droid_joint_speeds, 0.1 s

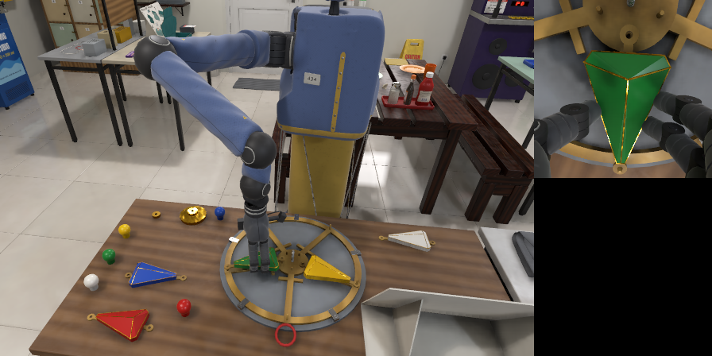R joints 102 26 -114 95 -70 8 134, 803 -105 55, 0 1 -100, 91 41 0, 48, tips 0 -34 178, 15 41 179, -15 31 180. Torso joints 635. Base. Camera 1482 83 830, -80 -19 -57, -24 97 1

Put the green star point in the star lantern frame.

[-0.06, -0.01, -0.01, -0.03, 0.03, -0.04, -0.01, 0.78, 0.000, 0.000, 0.000, 0.000, 0.000, 0.000, 0.000, 0.000, 0.000, 0.000, 0.000, 0.000, 0.00]
